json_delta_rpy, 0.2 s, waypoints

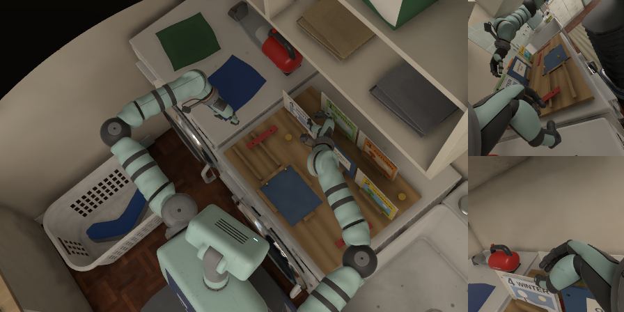R 610 244 1026, 1 85 -53, 100 0 1, 13, tips 13 27 103, 18 51 104, 4 54 104. L 413 451 953, 0 1 -100, -42 91 1, 17, tips 14 -18 90, 14 -60 91, 5 -36 63. Base. Camera 144 -268 2485, 13 36 -92, 78 -61 -13

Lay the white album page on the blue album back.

{"right": {"position": {"x": 2.8, "y": 2.4, "z": -0.2}, "rotation": {"roll": 0.1, "pitch": -0.2, "yaw": -0.3}, "grip": 0.27, "thumb": {"thumb_x": -0.5, "thumb_y": -4.9, "thumb_z": 1.7}, "index": {"index_x": 0.0, "index_y": 4.9, "index_z": 1.1}, "middle": {"middle_x": -0.5, "middle_y": 2.0, "middle_z": 1.2}}, "left": {"position": {"x": 0.2, "y": -0.1, "z": -0.1}, "grip": 0.22, "thumb": {"thumb_x": 0.0, "thumb_y": 0.1, "thumb_z": 0.0}, "index": {"index_x": 0.0, "index_y": -0.2, "index_z": -0.2}, "middle": {"middle_x": 0.0, "middle_y": 0.0, "middle_z": 0.1}}, "base": {"forward": 0.1, "left": 0.1, "turn_left": 0.0}}
